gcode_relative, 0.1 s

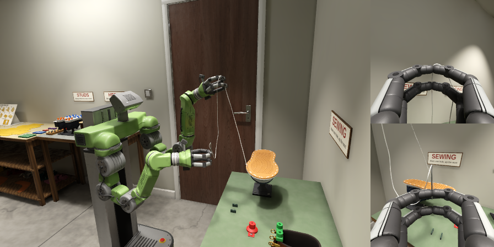R 608 -128 1047, 90 43 0, 43 -90 11, 0, tips 18 -6 131, 18 6 131, -18 6 130, -18 -6 130. L 622 42 1370, 87 -27 41, -37 -92 17, 0, tips 19 6 132, 18 -5 133, -18 -6 132, -18 5 132. Base. Camera 890 -1037 1444, -40 89 -24, 92 40 -5

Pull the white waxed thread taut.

T1 G91 G1 X1.5 Y7.0 Z-3.2 A1.0 B0.5 C0.2 S0.0
T2 G91 G1 X-3.8 Y3.2 Z9.1
